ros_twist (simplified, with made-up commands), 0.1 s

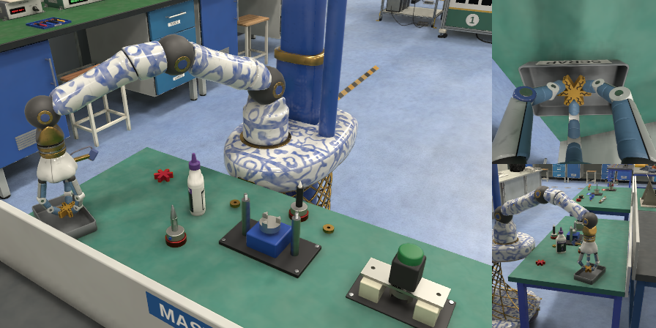R 630 -230 46, 0 1 -100, 77 64 1, 30, tips 0 -23 146, 20 11 147, -20 11 147. Base. Camera 1182 668 715, -72 -48 -50, -55 84 -1

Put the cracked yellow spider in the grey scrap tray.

twist: {linear: {x: 0.002, y: 0.000, z: -0.056}, angular: {x: 0.00, y: 0.00, z: 0.00}}
gripper: {position: 0.015}
thumb: {thumb_x: 0.000, thumb_y: 0.000, thumb_z: 0.000}
index: {index_x: 0.000, index_y: 0.000, index_z: 0.000}
middle: {middle_x: 0.000, middle_y: 0.000, middle_z: 0.000}
cmd_vel: {linear: {x: 0.000, y: 0.000}, angular: {z: 0.00}}
